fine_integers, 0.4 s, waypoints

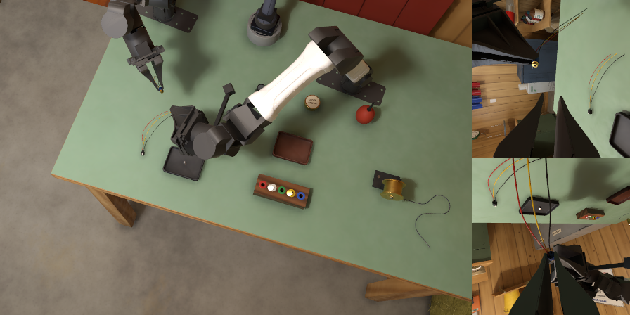R 359 -160 159, 49 66 -57, -76 64 8, 9. L 401 -94 149, -5 -92 -39, 11 38 -92, 20. Camera 821 171 1212, -32 -7 -94, -38 92 6
35851,-16028,15886,-9011,20458,5727,927,40138,-9415,14877,1810,25965,-17240,1983

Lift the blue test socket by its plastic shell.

35362,-15063,16069,-9685,20024,6034,428,40080,-9489,14778,1820,25947,-17243,1983
